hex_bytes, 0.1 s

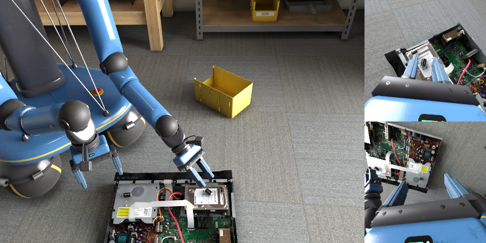R -277 735 603, 8 100 -4, -92 6 -38, 94. L 21 907 709, 54 71 -45, -65 1 -76, 36. Camera 1032, -4 67 74, 100 6 0

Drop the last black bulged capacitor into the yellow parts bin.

8008008008008008000007C97F78708008008009CF
